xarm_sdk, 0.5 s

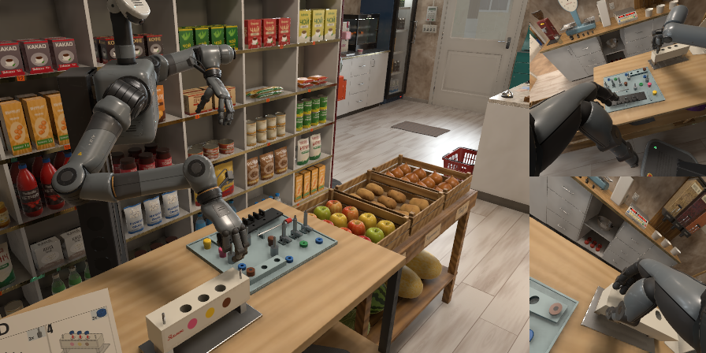R 333 -605 1021, 3 1 -100, 48 -88 0, 36, tips 17 20 124, 26 73 125, 6 73 125, -13 40 66. L 320 -35 1220, -37 -11 -92, -69 69 19, 96, tips 17 13 122, 29 -106 123, 6 -107 125, -18 -107 121. Base. Camera 259 -1512 1616, 16 90 -40, 99 -17 0
right.set_servo_cartesian([332.8, -605.1, 1021.1, 179.8, -1.6, 28.8])
right.set_gripper_position(319)
right.move_thumb(16.9, 20.3, 123.8)
right.move_index(25.9, 72.8, 124.6)
right.move_middle(5.6, 73.0, 124.8)
right.move_ring(-13.1, 40.0, 66.4)
left.set_servo_cartesian([320.1, -34.9, 1220.1, 168.5, -19.5, -131.1])
left.set_gripper_position(850)
left.move_thumb(16.9, 12.6, 122.0)
left.move_index(29.1, -106.0, 123.5)
left.move_middle(5.6, -106.9, 124.6)
left.move_ring(-18.0, -107.0, 121.0)
base.move(0.0, 0.0, 0.0)

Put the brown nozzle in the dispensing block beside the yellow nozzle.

right.set_servo_cartesian([384.6, -535.5, 964.4, 180.1, -0.6, 28.8])
right.set_gripper_position(322)
right.move_thumb(17.0, 20.1, 123.8)
right.move_index(25.8, 72.9, 124.6)
right.move_ring(-13.3, 40.0, 66.5)
left.set_servo_cartesian([320.1, -34.9, 1220.0, 168.5, -19.5, -131.1])
